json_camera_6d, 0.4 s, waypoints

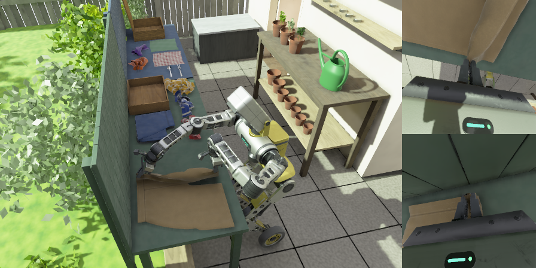R -346 226 1598, -57 69 44, -21 -64 74, 8. L 76 187 1521, 3 75 66, -21 -64 74, 4. Base. Camera 2112, -3 -75 -66
{"right": {"position": [-0.346, 0.226, 1.598], "rotation": [-0.794, -0.326, -0.513, -0.211, -0.643, 0.736], "gripper": 0.008}, "left": {"position": [0.076, 0.187, 1.521], "rotation": [-0.977, 0.160, -0.138, -0.210, -0.644, 0.736], "gripper": 0.004}, "base": [0.000, 0.000, 0.000]}

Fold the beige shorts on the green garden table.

{"right": {"position": [-0.348, 0.221, 1.603], "rotation": [-0.796, -0.333, -0.506, -0.199, -0.645, 0.738], "gripper": 0.007}, "left": {"position": [0.074, 0.186, 1.523], "rotation": [-0.980, 0.153, -0.130, -0.199, -0.646, 0.737], "gripper": 0.000}, "base": [0.000, 0.000, 0.016]}
